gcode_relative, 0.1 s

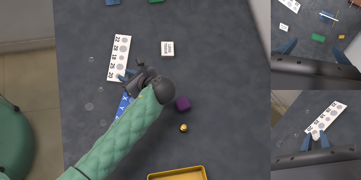R 752 -160 45, -39 68 -62, 86 50 0, 24. L 872 163 296, 0 0 -100, 0 100 0, 110. Camera 641 -751 1207, 10 41 -91, 97 -24 0

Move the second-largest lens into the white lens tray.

T1 G91 G1 X-1.5 Y14.4 Z-2.9 A0.0 B0.0 C0.0 S22.1
T2 G91 G1 X0.0 Y0.1 Z0.0
